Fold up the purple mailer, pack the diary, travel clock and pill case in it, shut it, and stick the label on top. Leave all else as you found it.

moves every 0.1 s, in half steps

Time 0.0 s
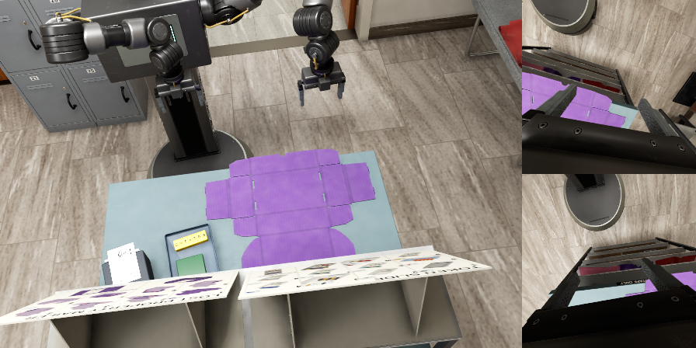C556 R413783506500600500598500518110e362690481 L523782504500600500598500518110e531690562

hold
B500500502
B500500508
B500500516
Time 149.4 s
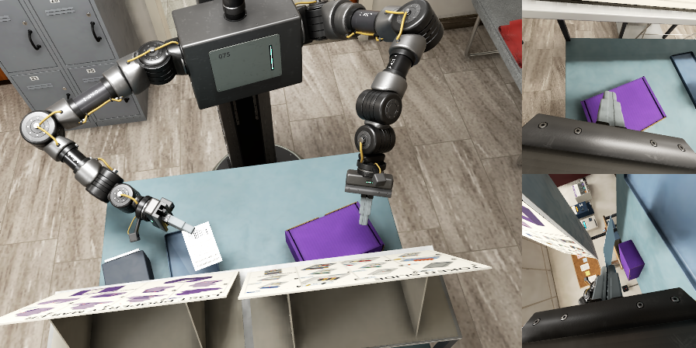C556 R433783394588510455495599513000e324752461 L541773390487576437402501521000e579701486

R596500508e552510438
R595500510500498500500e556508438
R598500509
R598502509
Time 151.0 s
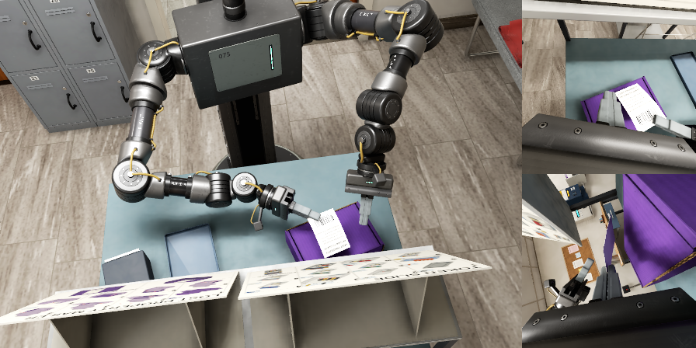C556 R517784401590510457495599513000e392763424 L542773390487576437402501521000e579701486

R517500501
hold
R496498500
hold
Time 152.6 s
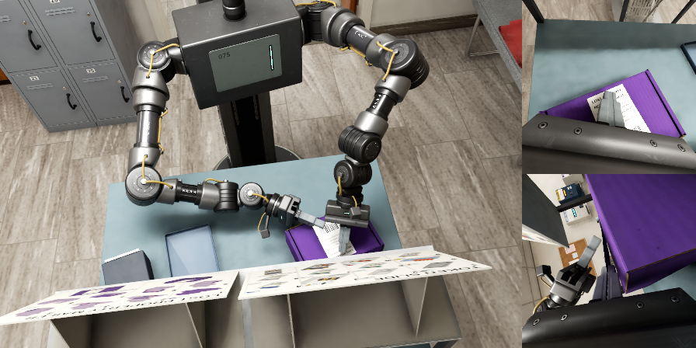C556 R519798402590510458495599513000e395773426 L529798383487577437402501522000e572719473

L501522503500502500500
L500514500
R499500502500500500515
hold
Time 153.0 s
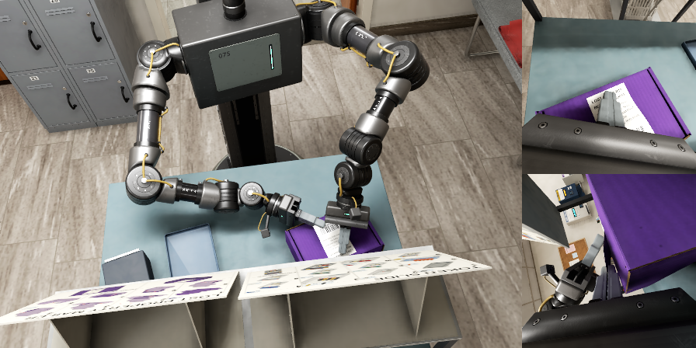C556 R519798402590510458495599513000e395773426 L529800383486576437403501522000e573720473

hold
hold
R498502499
R488500503
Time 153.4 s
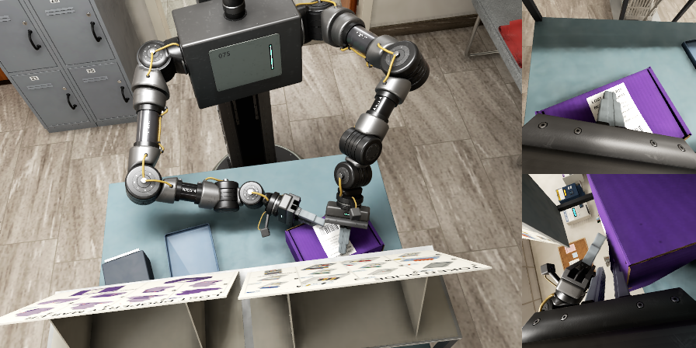C556 R519797403590510458495599513015e395773426 L529800383486576437403501522000e573721472

R473500509
R464498514e466494502
R459498516e463492502 L500510500
R454496518 L498498504
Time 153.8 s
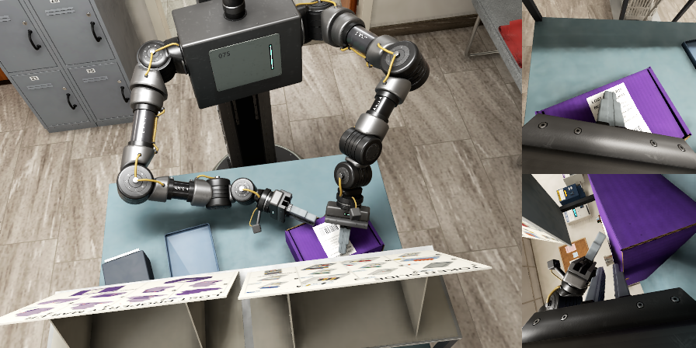C556 R511797406590511458495599513015e388772427 L529800383486576437403501522000e573721472

R451492519500500500515 L498488510
R447480513 L490484526
R444466506500500500529 L483490541
R443460504 L486510533
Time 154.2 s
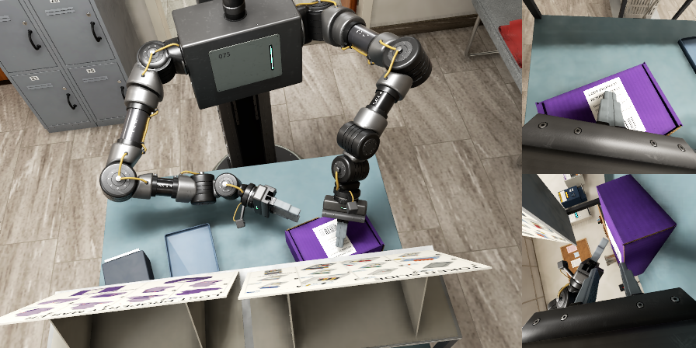C556 R500793409590511457494599513044e376769429 L527798388486577437403501522000e574718474

R442462501500498500516e440462509 L495522515
R443464499e441460512 L499520502
R447464499e444466515 L500508500
R467478500e468482511 L499496502
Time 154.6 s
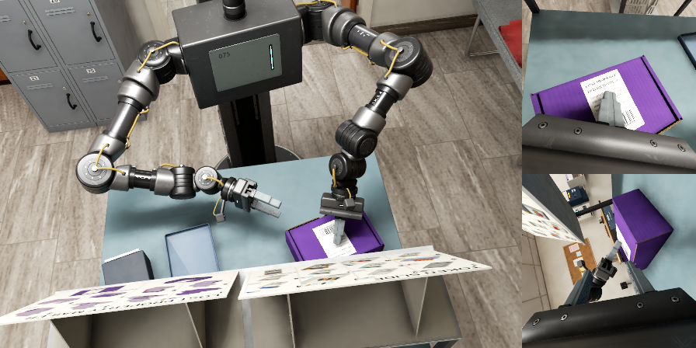C556 R487784409590511458494599513060e363761431 L526800390486576437403501522000e575719474

Re489494504 L498486510
L491484524e500476509
L485494541
L486508533
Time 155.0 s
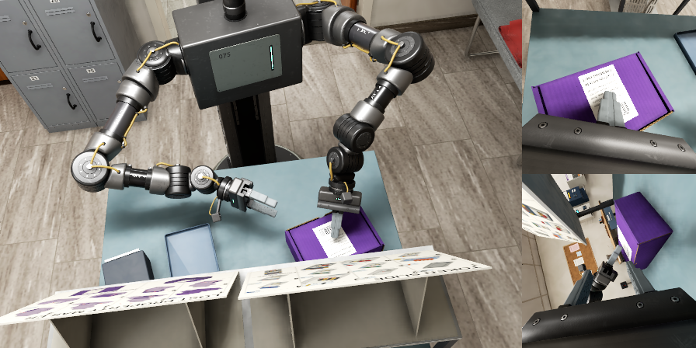C556 R486784409590511458494599513060e361761432 L525798395486577437403500522000e575715476

L493520514
L499520502
hold
L499494502
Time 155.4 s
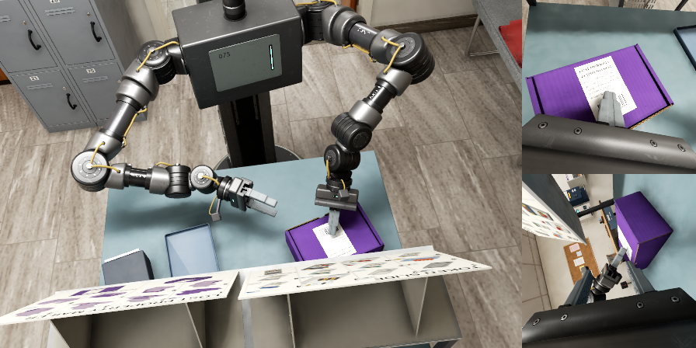C556 R486784409590511458494599513060e361761432 L524800397486576437403501523000e576717476

L498484508
L491482524
L484494539
L487506532
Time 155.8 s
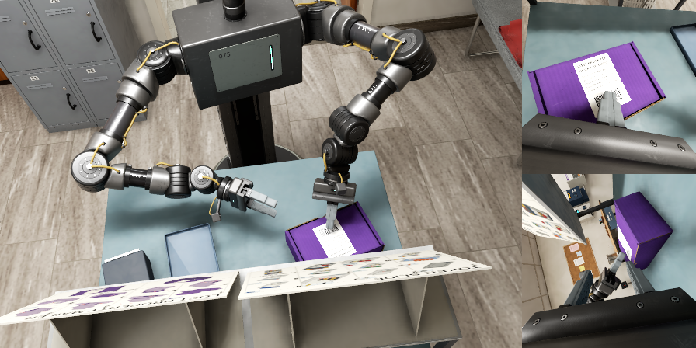C556 R486784409590511458494599513060e361761432 L522798402486577437403501523000e576714477

L495518515
L499516502
L501508498
L500498500
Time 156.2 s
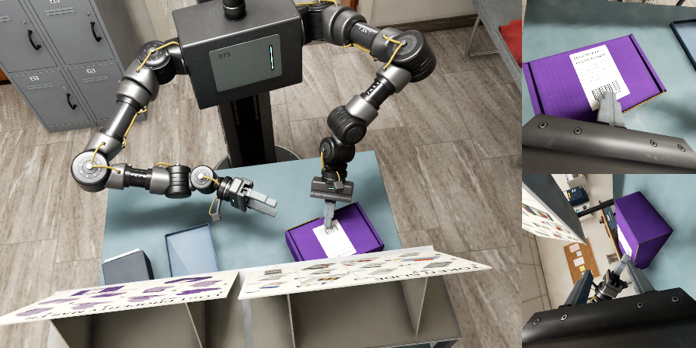C556 R486784409590511458494599513060e361761432 L521801404486577437403500523000e576716477

L499494502
L500488500
L500480500500500500510
L500458500500500500508e495466511
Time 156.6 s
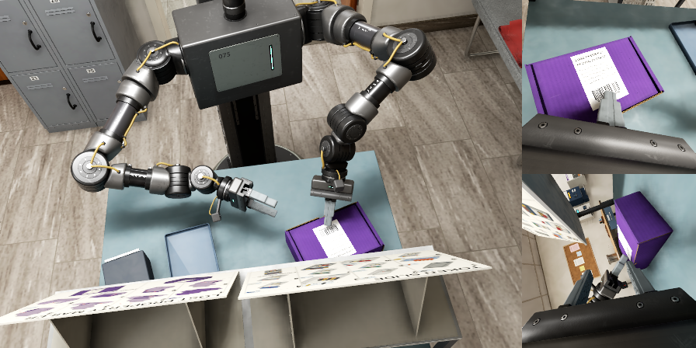C556 R486784409590511458494599513060e361761432 L521798404486577437403501522000e576714477

L501438503500500500516e496452518
L512432512
L526438525500500500525
L540450541
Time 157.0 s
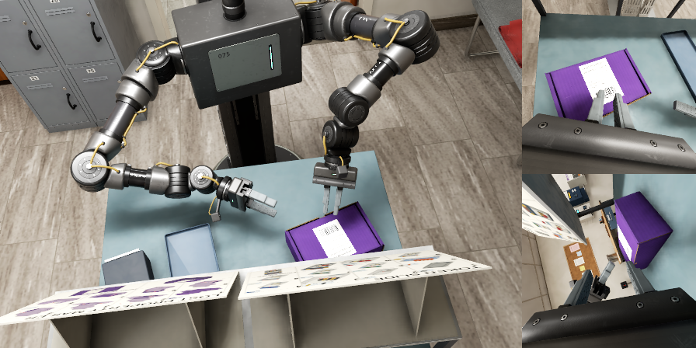C556 R486784409590511458494599513060e361761432 L523785406486577437403501523024e579705483

L555456553500500500521
L560460560
L561460562500500500515e554476577
L561460562
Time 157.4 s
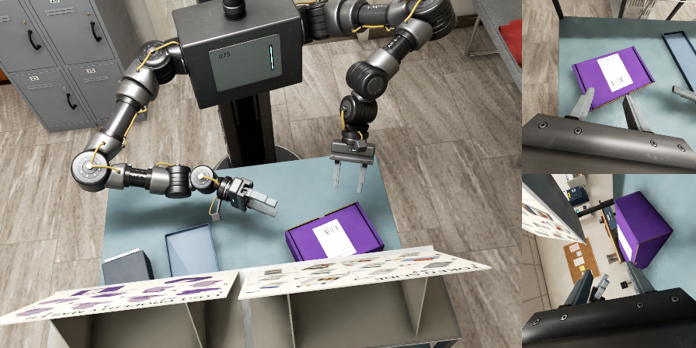C556 R486784409590511458494599513060e361761432 L536775419486576437403501522059e591699499

R500500500 L556462555
L535478534
L513494510
hold
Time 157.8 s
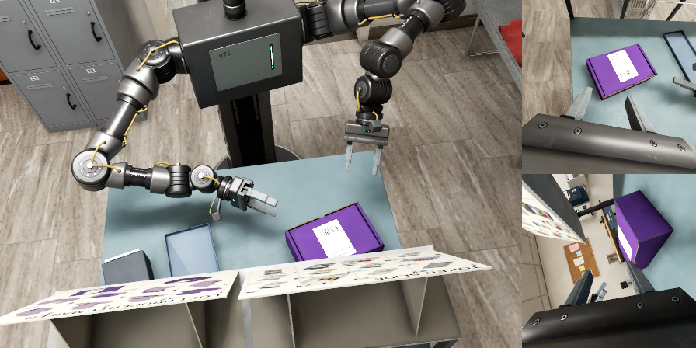C556 R486784409590511458494599513060e362761432 L544770427486576437403500523060e598698509

hold
hold
hold
R501498503 L501498503
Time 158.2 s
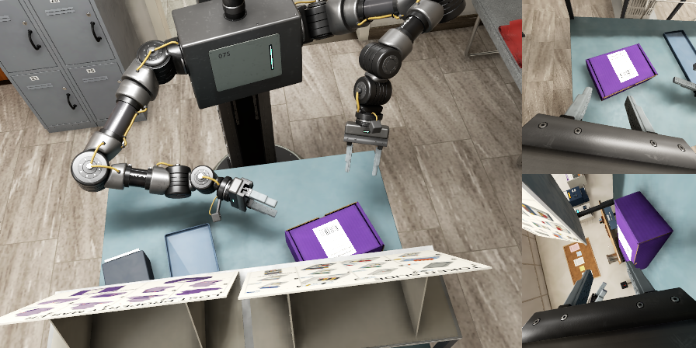C556 R486784409590511458494599513060e362761432 L544770427486577437403501522060e598698509

hold
hold
L499500502
hold
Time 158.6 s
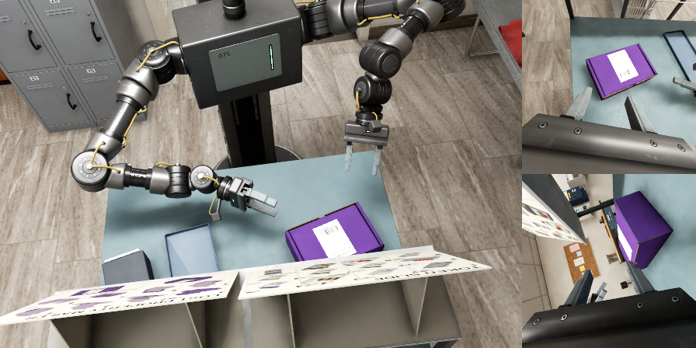C556 R486784409590511458494599513060e362761432 L544770427486577437403501522060e598698510

hold
hold
hold
hold
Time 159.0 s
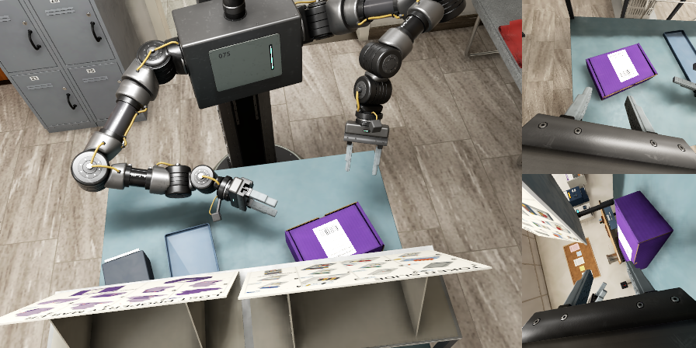C556 R486784409590511458494599513060e362761432 L544770427486577437403501522060e598698510

hold
hold
hold
hold
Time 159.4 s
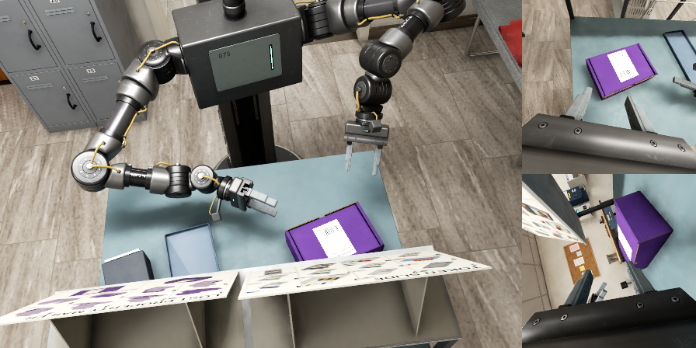C556 R486784409590511458494599513060e362761432 L544770427486577437403501522060e598698510

done
